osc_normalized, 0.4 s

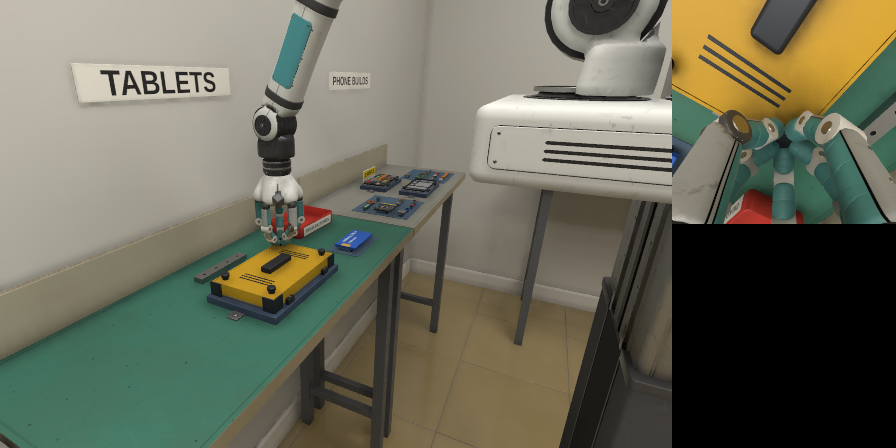R 589 -34 62, 0 0 -100, 95 -32 0, 8, tips 0 -13 146, 13 -3 146, 6 10 146, -7 9 146, -12 -3 143. Base. Camera 105 640 401, 43 -83 -35, -89 -46 1

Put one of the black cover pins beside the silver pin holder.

[0.022, 0.006, 0.132, 0.000, 0.000, 0.000, 0.67, 0.000, 0.000, 0.000, -0.001, -0.007, -0.003, 0.000, 0.000, 0.000, 0.000, 0.000, 0.000, 0.000, 0.000, 0.000, 0.000, 0.000, 0.000]
